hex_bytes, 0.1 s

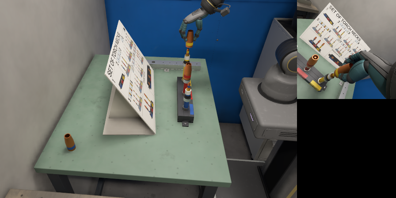R 161 381 823, 0 100 0, -100 0 8, 20, tips 13 23 104, 21 56 105, 5 56 105. Base. Camera 627, 0 64 77, 100 0 0

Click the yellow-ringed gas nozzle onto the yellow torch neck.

800800800800800800EE0800800800800800800800800800800800800
